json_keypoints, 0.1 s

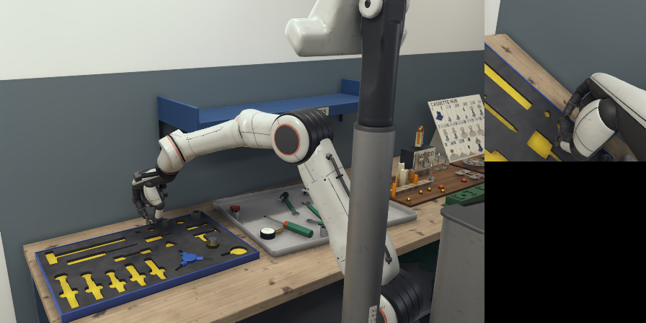R 751 292 875, 6 0 -100, 95 30 6, 0, tips 24 51 154, 26 82 156, 9 63 90, -14 60 80, -31 60 72. Base. Camera -508 545 1436, 87 -39 -29, -41 -91 -1
{"arm": {"points": [742.8, 293.0, 994.4, 740.8, 289.3, 874.0, 760.3, 295.5, 875.2], "thumb": [24.4, 50.7, 153.9], "index": [25.8, 81.7, 156.3], "middle": [9.2, 63.2, 89.6], "ring": [-14.0, 60.2, 79.7], "little": [-31.1, 59.5, 71.9]}, "base": [0.0, 0.0, 0.000]}

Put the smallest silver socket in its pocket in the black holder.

{"arm": {"points": [748.3, 318.4, 980.0, 746.3, 316.5, 859.6, 765.0, 324.0, 860.8], "thumb": [24.8, 56.4, 151.9], "index": [26.9, 75.9, 153.5], "middle": [9.3, 63.3, 89.5], "ring": [-14.2, 60.4, 79.6], "little": [-30.6, 59.5, 71.8]}}
